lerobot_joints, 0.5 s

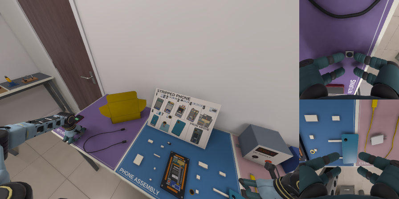R joints 68 100 -85 139 -100 76 -38, 297 -337 131, 0 0 -100, -20 -98 0, 36, tips 19 -26 110, 19 26 110, -19 26 110, -19 -26 110. L joints 62 77 -95 66 87 -54 -13, 396 622 -3, 2 17 -99, -99 11 0, 18, tips 19 17 109, 19 -17 109, -19 -17 109, -19 17 109. Torso joints 781. Base. Camera 136 22 645, 77 20 -61, 25 -97 0
{"right_j1.pos": 68.3, "right_j2.pos": 99.5, "right_j3.pos": -85.3, "right_j4.pos": 139.2, "right_j5.pos": -100.4, "right_j6.pos": 76.2, "right_j7.pos": -37.6, "right_grip.pos": 32, "right_thumb_x.pos": 18.6, "right_thumb_y.pos": -25.9, "right_thumb_z.pos": 110.2, "right_index_x.pos": 18.6, "right_index_y.pos": 26.2, "right_index_z.pos": 110.4, "right_middle_x.pos": -18.6, "right_middle_y.pos": 25.7, "right_middle_z.pos": 110.0, "right_ring_x.pos": -18.6, "right_ring_y.pos": -25.8, "right_ring_z.pos": 110.0, "left_j1.pos": 61.6, "left_j2.pos": 77.3, "left_j3.pos": -95.4, "left_j4.pos": 66.0, "left_j5.pos": 87.0, "left_j6.pos": -54.4, "left_j7.pos": -13.3, "left_grip.pos": 16, "left_thumb_x.pos": 18.6, "left_thumb_y.pos": 16.7, "left_thumb_z.pos": 109.0, "left_index_x.pos": 18.6, "left_index_y.pos": -17.1, "left_index_z.pos": 109.1, "left_middle_x.pos": -18.6, "left_middle_y.pos": -16.7, "left_middle_z.pos": 109.0, "left_ring_x.pos": -18.6, "left_ring_y.pos": 17.4, "left_ring_z.pos": 109.1, "t1.pos": 781.4, "forward.pos": 0.0, "left.pos": 0.0, "turn_left.pos": 0.0}

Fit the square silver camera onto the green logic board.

{"right_j1.pos": 68.8, "right_j2.pos": 99.5, "right_j3.pos": -85.8, "right_j4.pos": 139.1, "right_j5.pos": -100.4, "right_j6.pos": 76.3, "right_j7.pos": -37.6, "right_grip.pos": 32, "right_thumb_x.pos": 18.6, "right_thumb_y.pos": -26.1, "right_thumb_z.pos": 109.9, "right_index_x.pos": 18.6, "right_index_y.pos": 26.9, "right_index_z.pos": 110.6, "right_middle_x.pos": -18.6, "right_middle_y.pos": 26.3, "right_middle_z.pos": 109.9, "right_ring_x.pos": -18.6, "right_ring_y.pos": -26.3, "right_ring_z.pos": 109.9, "left_j1.pos": 61.7, "left_j2.pos": 77.3, "left_j3.pos": -95.6, "left_j4.pos": 66.0, "left_j5.pos": 87.1, "left_j6.pos": -54.4, "left_j7.pos": -13.3, "left_grip.pos": 6, "left_thumb_x.pos": 18.6, "left_thumb_y.pos": 10.7, "left_thumb_z.pos": 109.1, "left_index_x.pos": 18.6, "left_index_y.pos": -12.1, "left_index_z.pos": 109.1, "left_middle_x.pos": -18.6, "left_middle_y.pos": -11.7, "left_middle_z.pos": 109.0, "left_ring_x.pos": -18.6, "left_ring_y.pos": 12.4, "left_ring_z.pos": 109.1, "t1.pos": 781.3, "forward.pos": 0.0, "left.pos": 0.0, "turn_left.pos": 0.0}
